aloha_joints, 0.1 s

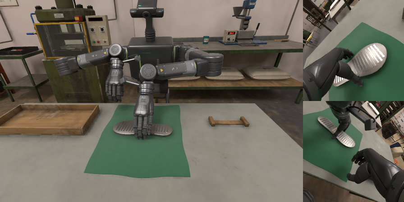R joints 99 45 -72 137 62 -102 85, 427 -134 892, 0 0 -100, 100 -2 0, 45, tips 15 17 124, 21 77 125, 4 77 125, -12 78 122, -28 80 109. L joints 105 17 -92 91 58 -76 73, 595 -10 839, 0 0 -100, -100 10 0, 96, tips 15 9 124, 21 -101 125, 4 -103 126, -13 -103 122, -28 -102 104. Torso joints 157. Base. Camera 1108 79 1249, -87 -7 -49, -7 100 -3
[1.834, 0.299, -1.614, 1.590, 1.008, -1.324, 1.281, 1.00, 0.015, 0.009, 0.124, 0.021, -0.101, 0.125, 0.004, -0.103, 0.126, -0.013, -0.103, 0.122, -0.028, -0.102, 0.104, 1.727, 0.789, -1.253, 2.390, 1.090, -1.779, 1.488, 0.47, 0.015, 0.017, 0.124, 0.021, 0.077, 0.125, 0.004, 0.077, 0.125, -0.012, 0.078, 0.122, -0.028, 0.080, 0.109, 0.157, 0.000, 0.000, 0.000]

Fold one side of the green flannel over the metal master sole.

[1.878, 0.311, -1.575, 1.609, 1.056, -1.376, 1.266, 0.76, 0.015, -0.003, 0.125, 0.021, -0.087, 0.126, 0.004, -0.093, 0.126, -0.013, -0.091, 0.122, -0.028, -0.093, 0.107, 1.727, 0.789, -1.253, 2.390, 1.090, -1.779, 1.489, 0.47, 0.015, 0.017, 0.124, 0.021, 0.077, 0.125, 0.004, 0.078, 0.125, -0.012, 0.078, 0.122, -0.028, 0.080, 0.109, 0.157, 0.000, 0.000, 0.000]
